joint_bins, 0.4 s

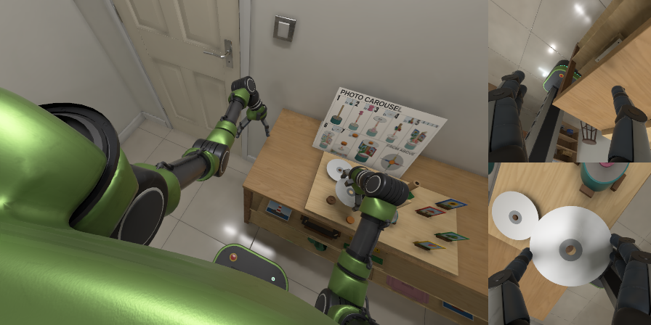R joints -1 -1 118 15 -78 142, 517 -208 150, 11 -15 -98, -80 -59 0, 112, tips 0 -64 145, 12 65 147, -12 63 147. L joints 9 35 58 34 -92 121, 638 251 98, -30 -2 -95, 53 -84 -15, 126, tips 0 75 145, 12 -74 147, -12 -74 147. Torso joints 662. Base. Camera 93 30 870, 44 22 -87, 44 -90 0

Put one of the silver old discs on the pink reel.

172 154 130 171 77 84 195 128 128 128 128 128 128 128 128 128 128 128 128 128 128 128 255 128 128 128 128 128 128 128 128 128 128 128 128 128
